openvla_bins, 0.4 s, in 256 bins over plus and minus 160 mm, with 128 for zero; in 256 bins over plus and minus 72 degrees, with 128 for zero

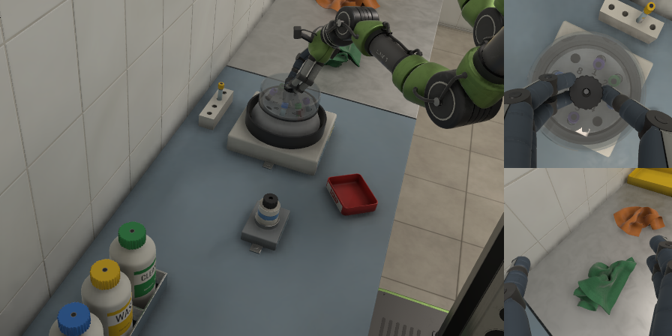R 334 -603 1686, -43 -13 89, 90 -16 41, 126, tips 0 -75 146, 12 74 147, -12 74 147. L 101 -214 1475, -56 65 51, -4 -64 77, 26, tips 0 21 144, 12 -21 146, -12 -22 146. Base. Camera 973, 11 -75 -65

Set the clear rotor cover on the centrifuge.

128 128 128 128 128 128 255 128 128 128 128 128 128 128 128 128 129 128 128 126 141 139 23 128 128 128 128 128 128 128 128 128 128 128 128
